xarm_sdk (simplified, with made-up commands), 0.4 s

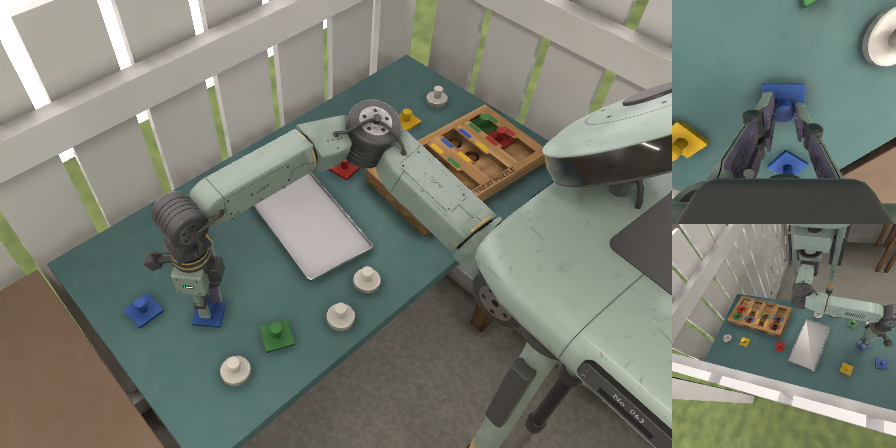R 587 410 42, 1 0 -100, -72 69 0, 22. Base. Camera -24 569 996, 50 -38 -78, -61 -80 0
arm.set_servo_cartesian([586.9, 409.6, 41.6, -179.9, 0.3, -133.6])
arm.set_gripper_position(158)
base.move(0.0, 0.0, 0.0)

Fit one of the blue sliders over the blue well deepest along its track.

arm.set_servo_cartesian([585.7, 399.2, 46.4, -179.9, 0.3, -133.1])
arm.set_gripper_position(113)
base.move(-0.1, 0.0, 0.0)
